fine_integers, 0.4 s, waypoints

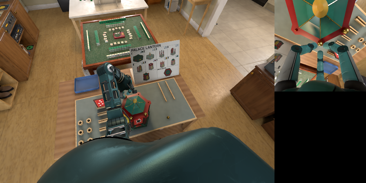R 467 -231 223, 0 0 -100, 36 93 0, 20, tips 0 -18 152, 16 9 152, -15 9 152. Base. Head -37 57. Camera 86 -42 893, 43 -33 -84, -60 -80 0
46710,-23088,22343,-5764,-30880,49,1983,0,-1846,15230,1590,918,15238,-1543,891,15249,0,0,0,-6438,9958

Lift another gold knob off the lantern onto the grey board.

46588,-23027,19202,-5757,-30880,43,2026,0,-1793,15237,1545,961,15293,-1592,873,15262,0,0,-1,-6436,9958
